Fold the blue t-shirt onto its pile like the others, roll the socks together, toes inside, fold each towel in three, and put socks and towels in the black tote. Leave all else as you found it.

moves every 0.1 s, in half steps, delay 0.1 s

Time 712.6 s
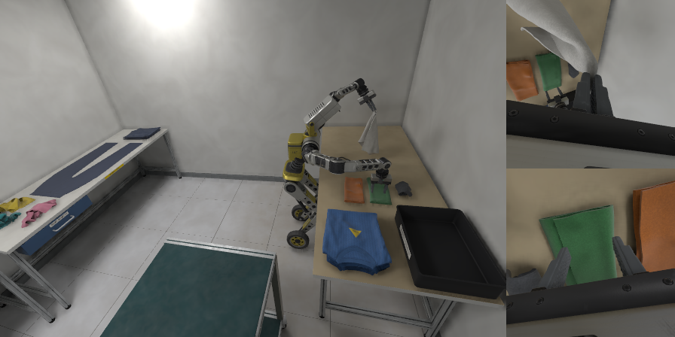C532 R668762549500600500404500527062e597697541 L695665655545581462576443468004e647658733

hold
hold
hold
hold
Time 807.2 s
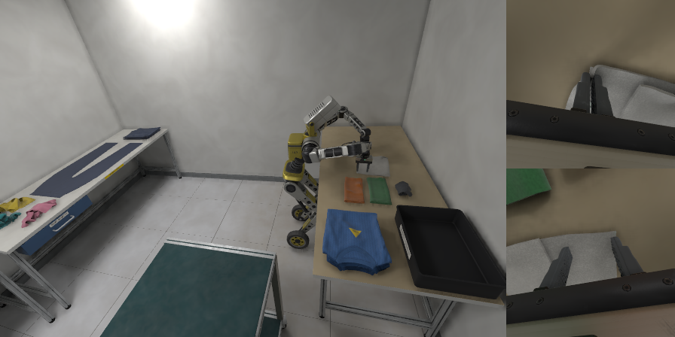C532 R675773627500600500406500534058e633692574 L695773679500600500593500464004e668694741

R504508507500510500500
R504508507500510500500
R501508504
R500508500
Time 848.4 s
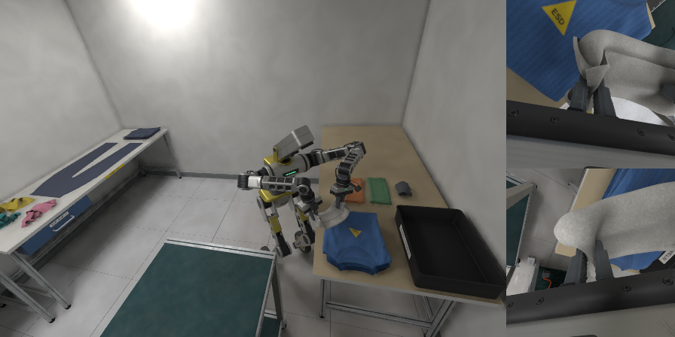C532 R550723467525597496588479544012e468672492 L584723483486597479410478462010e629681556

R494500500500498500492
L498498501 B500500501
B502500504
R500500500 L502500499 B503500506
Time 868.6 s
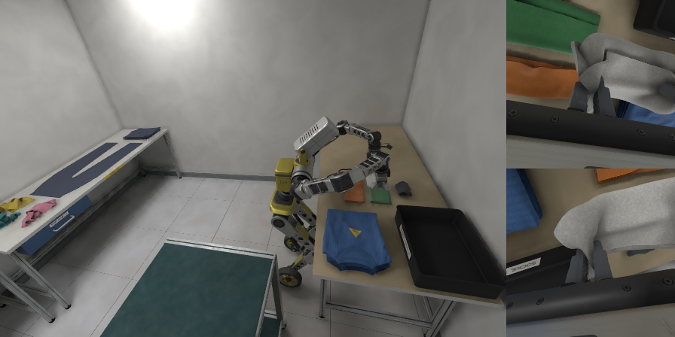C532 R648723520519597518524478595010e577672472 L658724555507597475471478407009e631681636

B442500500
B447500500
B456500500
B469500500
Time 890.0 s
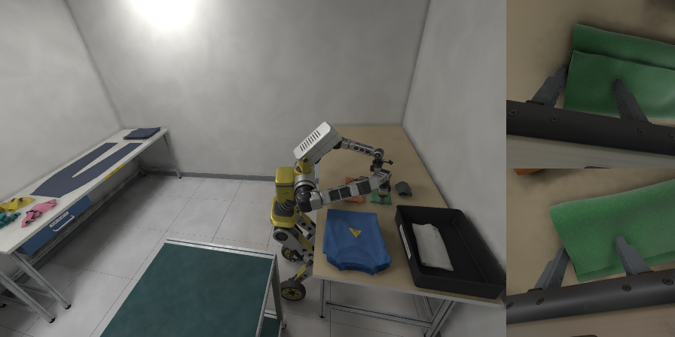C532 R672775545509599510529488595068e614702494 L686775593501599486470488405069e624709637

R503502510504500499497 L498500492496500501497
R502502508 L498502492
R501502504502500499497 L498502494498500501497
R501502504
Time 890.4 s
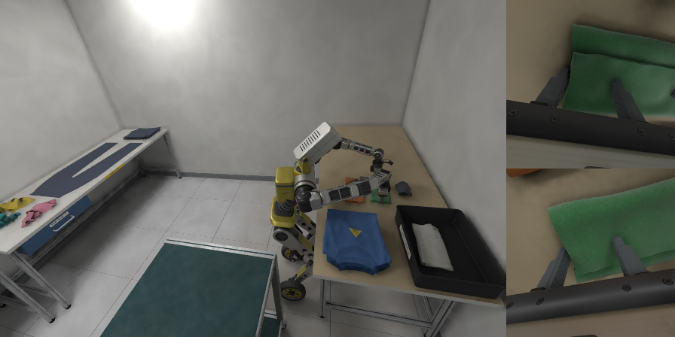C532 R672775547510599513529485595063e614703494 L686775591501599484470485406063e624709637

R501502502500500500497 L500500500501500502497
hold
R500502500500500500497 L500502500500500500497
hold
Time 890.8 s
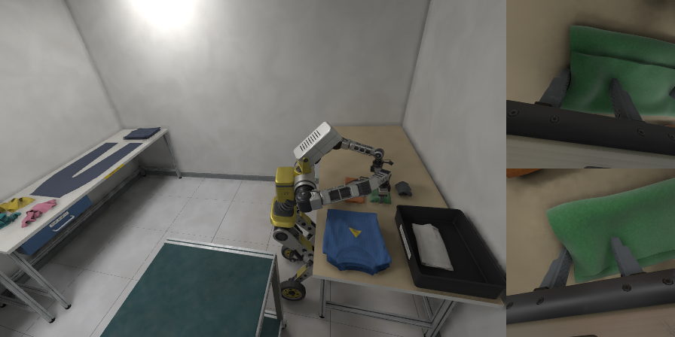C532 R673775547510599513529485595057e614703494 L686775591500599484470484406057e625709636

R502502499500500500497 L501502502500500500497
hold
R500502500498500501497 L502502499500500500497
hold
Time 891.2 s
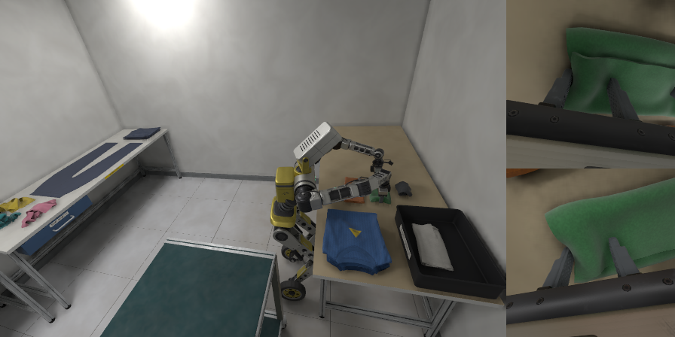C532 R673775547510599514528484595052e614703494 L686775591500599483470484406052e625709636

L500500500
hold
R499502498500500500497 L500502500500500500497
R500502500 L499502498
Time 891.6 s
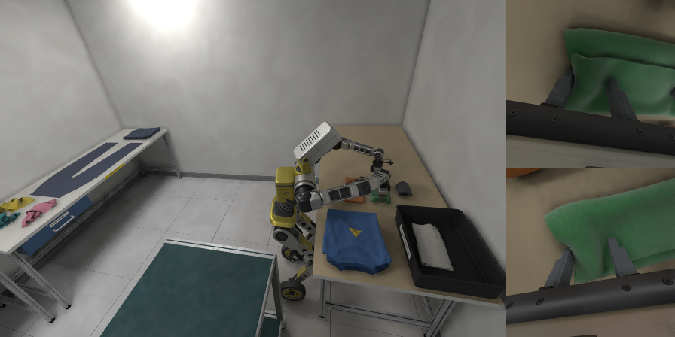C532 R673775548510599513529484595046e614703495 L686775591500599483470484406046e625709636

R503502503502500499497 L499502496498500501497
R504502505 L498500494
R502502506502500499497 L498502494498500501497
R502500508502500499500 L500500492498500501500
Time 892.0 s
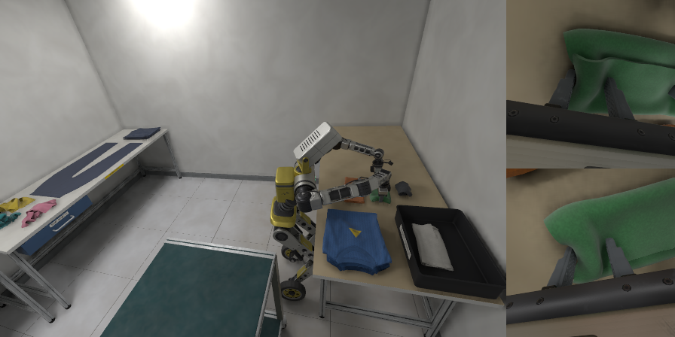C532 R673775548510598515528483594041e614704495 L685775590500598482470483406040e624710637

R502500506504500499497 L500502494496500501497
R501502504 L499502496
R501502502500500500497 L499500498500500500497
hold
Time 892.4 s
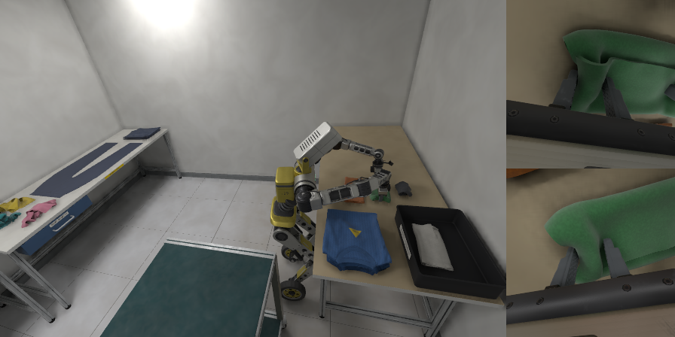C532 R673775549511598517528481594035e614704494 L685775589499598480470481407034e625710637

R500502500500500500497 L500502500500500500497
hold
hold
R502502501498500501494 L499500498500500500494
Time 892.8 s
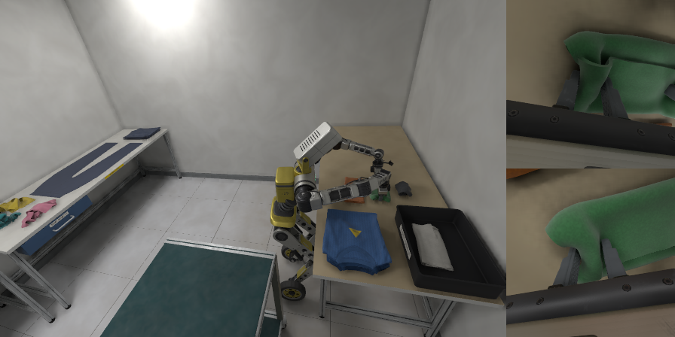C532 R673775550511598517528480594032e614704494 L685775589499598480470481407032e625710637

R503502503500498500500 L499500496
R501502504500500500494 L499502496498500501494
R501502504501500502500 L498502494
R501502504500500500494 L499502496501500502494
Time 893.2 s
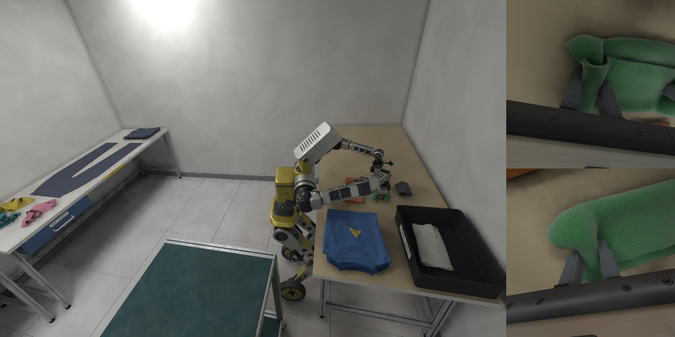C532 R674775551511598518528480594022e614704495 L685775588499598479470480407022e625710637

R501502504 L498500494501500502500
R502502499500500500494 L499502496500500500494
hold
R500504500498500501494
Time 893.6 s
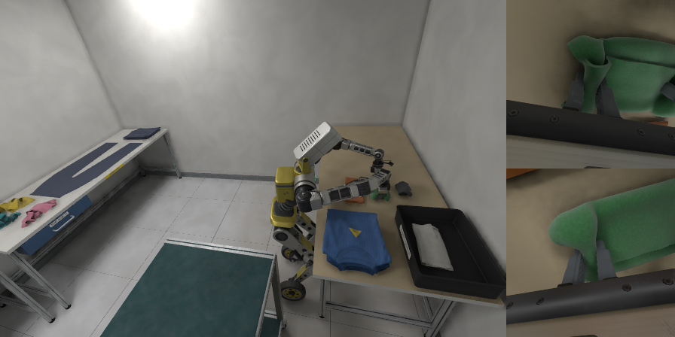C532 R674775551511598519528479594016e614704495 L684775587499598479470480407017e625710636

hold
R499502498500500500494 L500502500500500500494
hold
L502504499500500500504
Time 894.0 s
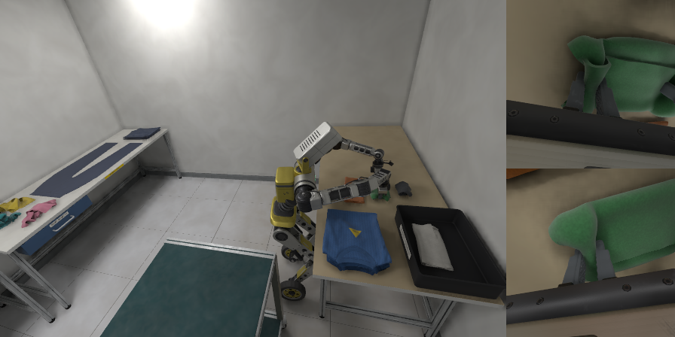C532 R674775551512598519528479594015e614704495 L684774587499598479470480407016e625710636

hold
L500504500
R502502499 L500502500
R502496499 L500496500
R500488500 L500490500
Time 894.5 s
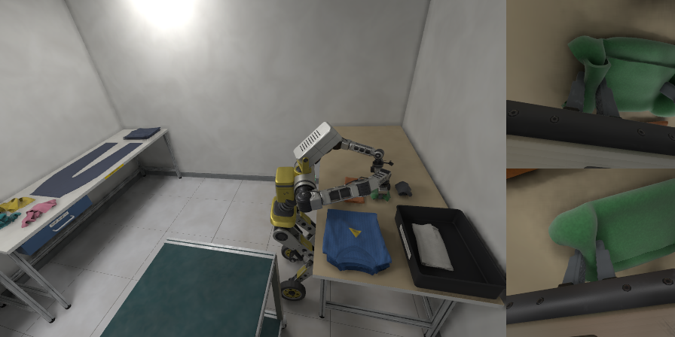C532 R674774551512598519528479594015e614704495 L684774587499598479470480407016e625710636

R500484500 L500486500
R500482500 L501484502500500500504
R500482500 L502482501
R499480498 L502480499
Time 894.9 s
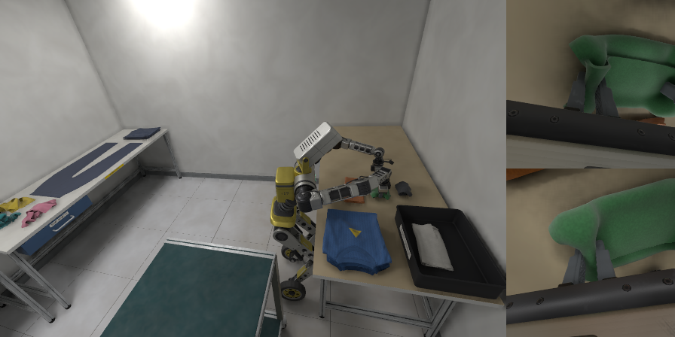C532 R674771551512598518528479594015e614703495 L684771587499598479469480407015e624709637

R501474496498498501500 L499474496499498498500
R501468491498496499500 L496468493499496496500
R501464489498496494500 L496464493499494496500e495480506
R501464489498496494500 L497462490499496496500e495478504
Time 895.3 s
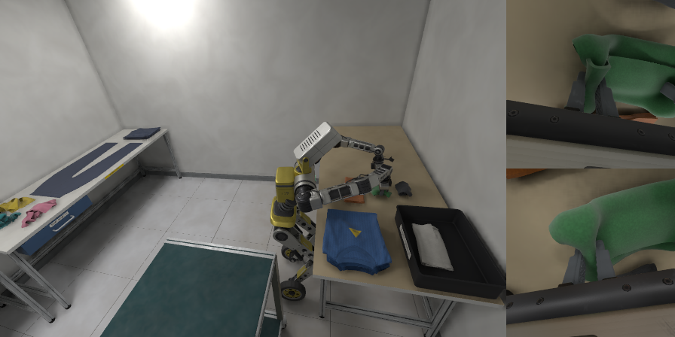C532 R674765550512598518526480594015e614700494 L684765586501598478471480407015e624706637

R501462489499496496500 L497462490499496496500e495480504
R501462489499496496500 L496464493499496496500e494484506
R501462489499496496500 L495464491499496496500e492484507
R501464489499496496500 L495464491499496496500e495484504
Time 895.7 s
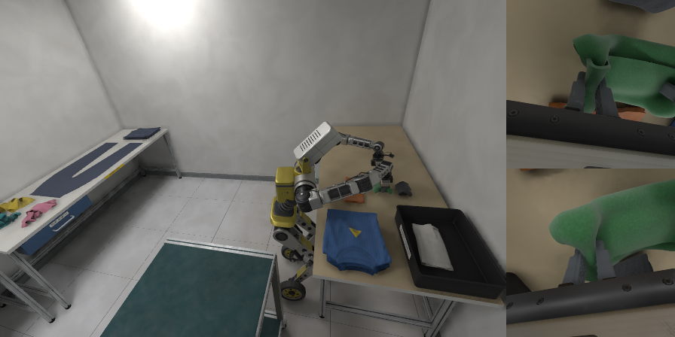C532 R674757548516597518523479595015e612694491 L683757584505597478473480406015e623702638

R501464489499494496500 L497462490499496496500e493484504
R501464489498494494500 L497462490499494496504e493486504
R502460480496494495500 L497460482498494494500e496482499
R503456474496494493500 L494456475498494492500
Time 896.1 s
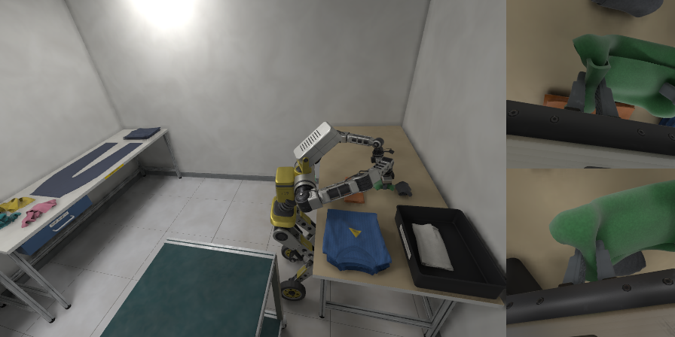C532 R675749546518597517518479596015e611690489 L682749582509597477476480405014e621699639

R503454470498494492500 L495454470498492492500
R503452468498492492500 L495454470498492492500
R503454468498492492500 L495454470500494492500
R505454469498492492500 L495454470500494492500
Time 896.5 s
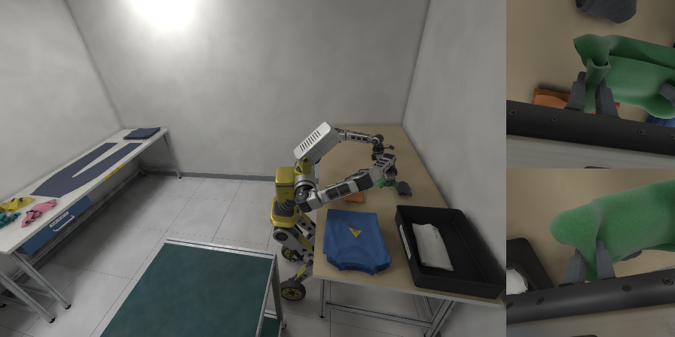C532 R675739539523596517512480597015e608684483 L681739575516596476480480404014e621694638

R503454470496494493500 L496454472498492492500
R504456472496494493500 L494456475498492492500
R501474483 L495472485
L498490494
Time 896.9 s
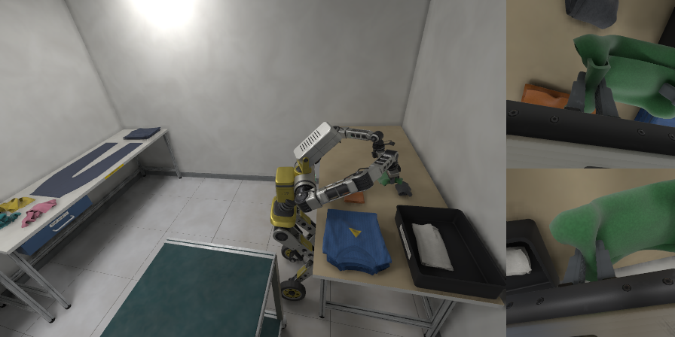C532 R676730533528595516507482598015e606680479 L680730569523595476483480403014e620690636

R502500499
hold
hold
B500500499
B500500489
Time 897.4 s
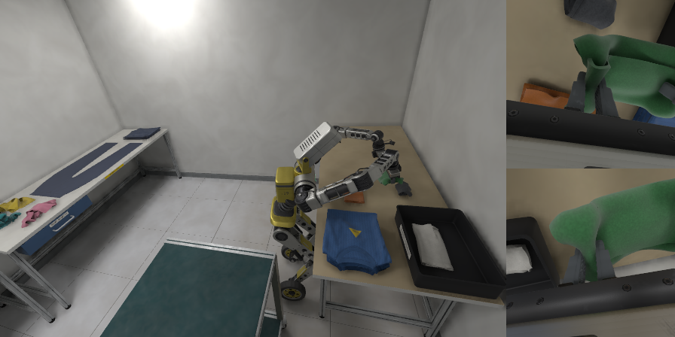C532 R676729533527595516507482598015e605679478 L680729569522595476483480403014e620689635

B500500472
R499500496 L501500496 B500500455
R498500494 B500500444
R499500496 B500500441
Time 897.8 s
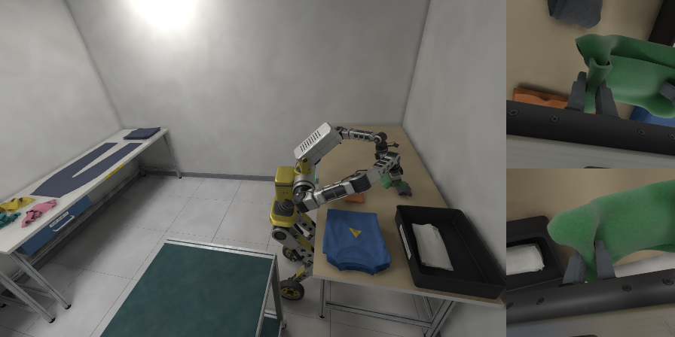C532 R675729522528595514514482597015e600679473 L682729558521595475476480405014e627689629

B500500446
B500500459
R501500502 B500500477
hold
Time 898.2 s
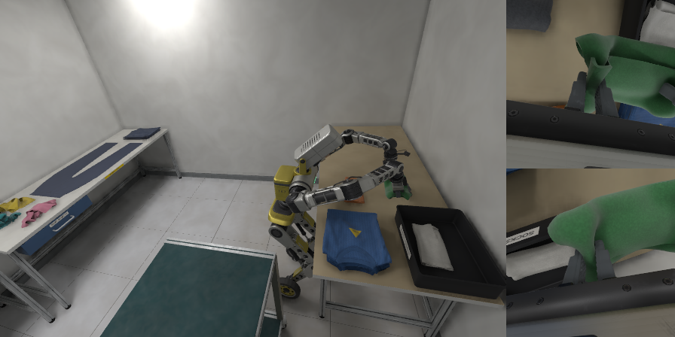C532 R669729501530595509529482594015e587679464 L681729535516595472461480410014e638689613

R501500504 L501500504
hold
hold
hold
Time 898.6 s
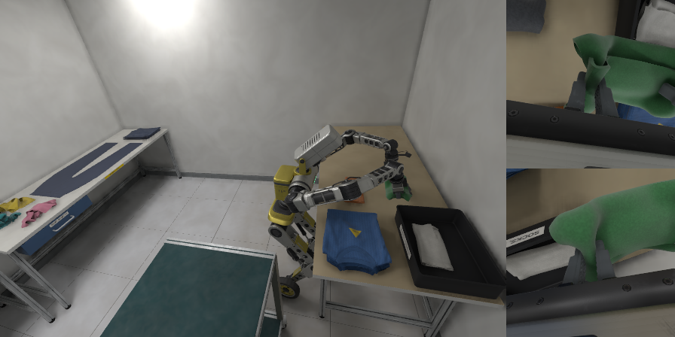C532 R668729500530595509530482594015e587679464 L681729534516595472460480410014e639689612

R499500477499500498500 L499500477499500498500
R501500456497500497500 L500500454499500496500
R501500443498500494500 L499498442498500494500
R502500445498500494500 L500498446496498495500
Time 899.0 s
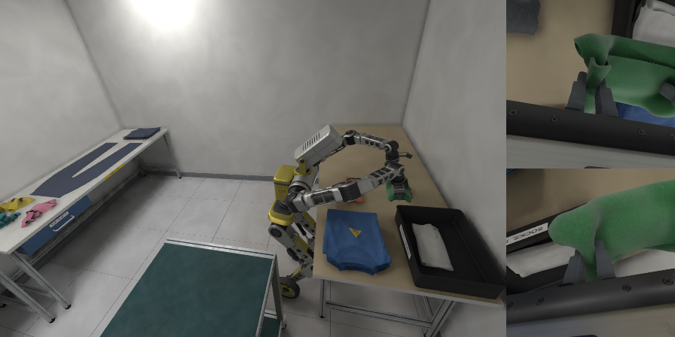C532 R668729495531595508530482594015e585680461 L681730529517594471460480410014e640689609

R500498446496500495500 L501498448496498495500
R500498446496500495500 L500498446496500495500
R502498445 L499498444496500495500
R502498445499500496500 L500500446496500495500
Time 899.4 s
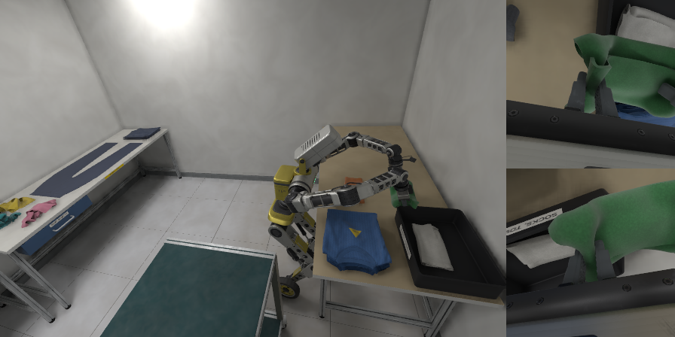C532 R669729483535593506529483594015e582680455 L681729517521593470460480411014e641688599

R502498445496500495500 L502500445496500495500
R500498446496500495500 L500498446496500495500
R500500446498500494500 L500498446496498495500
R502500445498500494500 L500498446496498495500
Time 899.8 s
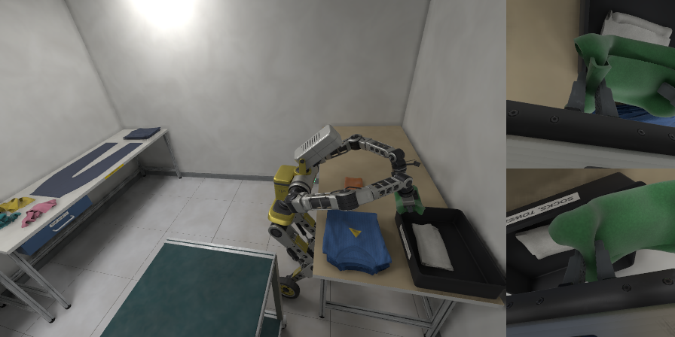C532 R669729471538592505528484595015e579682450 L682729505524592468459479411014e641688589

R507502448496500495500 L505502448496500493500
R511506448494500495500 L510506451496500493500
R514508450494500495500 L513510452496498493500
R514508450494500495500 L512508450496498493500
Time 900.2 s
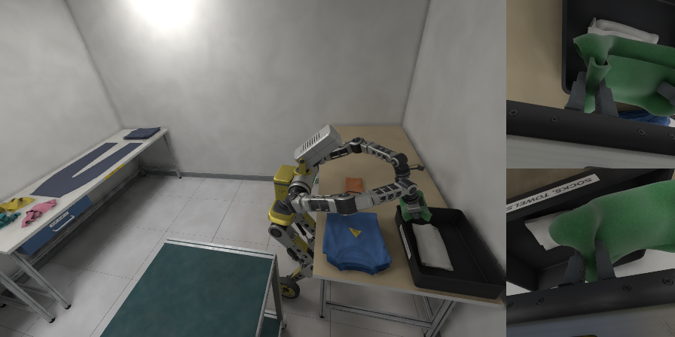C532 R671730460542591503526485595015e577684446 L683730494528590466459479411014e640689579

R514508450496500495500 L510506451496500493500
R514508450496500495500 L511508453496500493500
R514508450494500495500 L513508452496498493500
R514508450494500495500 L512508450496498493500
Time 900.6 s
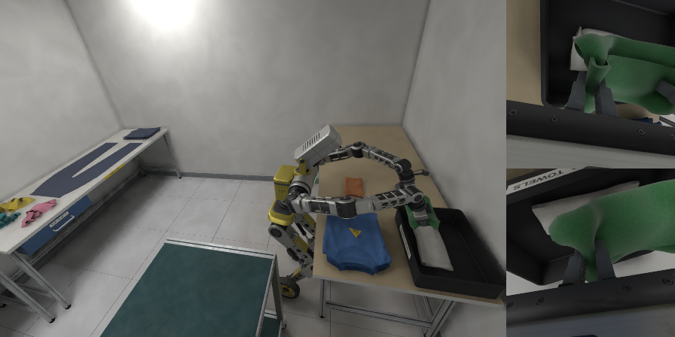C532 R674731449545589501525486596015e577687444 L685731484533587463459479412014e638691569

R514508452494500495500 L512508450496498493500
R513508454494500495500 L511508455496498493500
R511518467 L511518469496500495500
R511530482 L509528483
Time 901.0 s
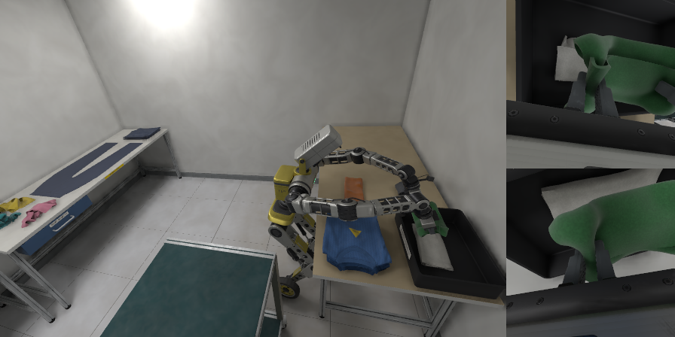C532 R677733439548588498525489596015e579691444 L688733473537584462459478412014e634695558

R510536491 L510534491
R510536493501500502500 L510536491499500498500
R510536491 L510534491
R510536491 L510534491
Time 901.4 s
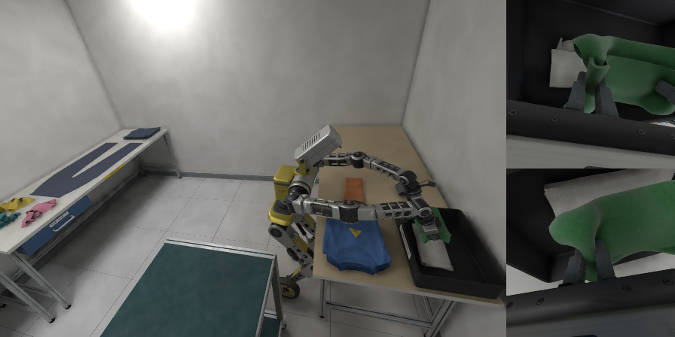C532 R679740436548588498525489596015e581695445 L690740470539583461458478412014e633699554

R508536491 L510534491
R508536491 L508534491499500498500
R506530494 L506528494
R503524497501500502500 L506522498
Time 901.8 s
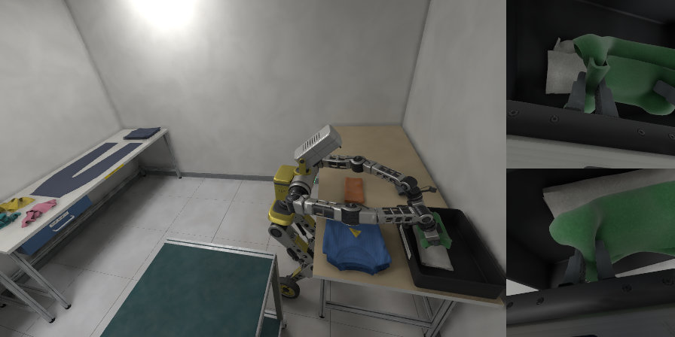C532 R681748434547588498525489596015e584700446 L692748468539583461458478412014e631704551

R503520497 L502520499498500499500
R504522499 L502522499
R502522499 L504520499
R502520499 L502520499
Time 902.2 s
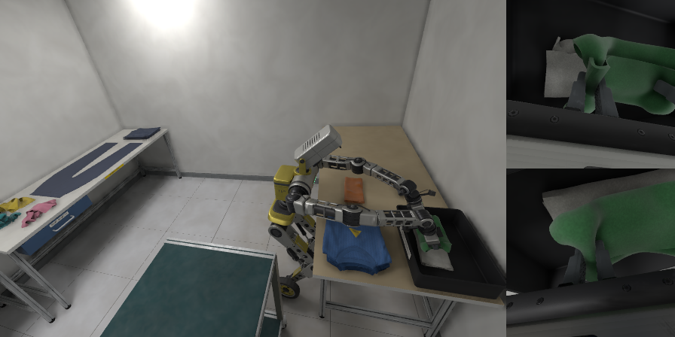C532 R682753433546589498525489596015e585704447 L693752468540582460458478412014e632707551

R501520498501502502500 L502522499
R502522499 L502522499
R504522499 L504520499499500498500
R504522499 L502520499
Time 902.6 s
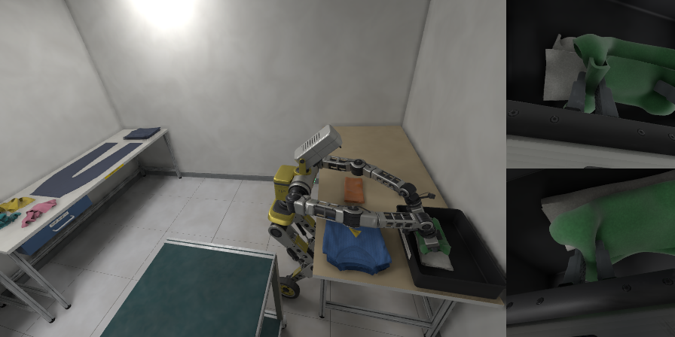C532 R682758433546589498525489596015e586706448 L693757468540582460458478412014e632710550

R502520499 L502522499
R501518498498500501500 L504520499
R501512498 L501512498
hold
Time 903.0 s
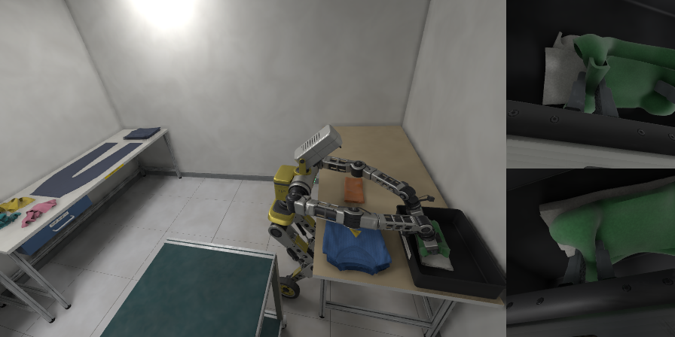C532 R683762433546589498525489596015e587709449 L694761467541582460457478412014e631712549

R500500500500500500500
hold
R499500498500500500540 L500500500500500500540
R498500494500500500540 L501500504500498500540
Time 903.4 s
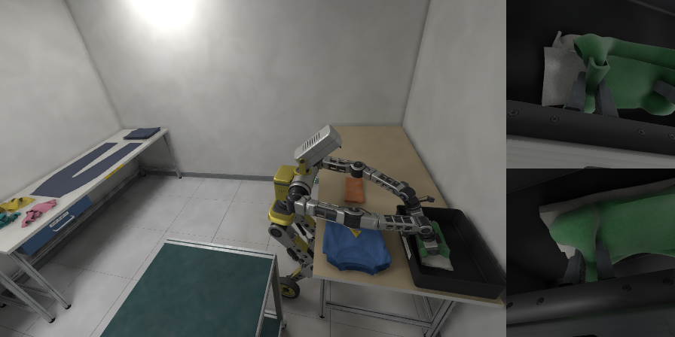C532 R683763433545589498525489596015e587709449 L694762467541582460457478412017e631712549

R497500490498498501540 L502500506500496500540
R496500489498498501529 L502498506502496499532
R498502488 L502498506
R496502487498500501500 L502500506500498500500
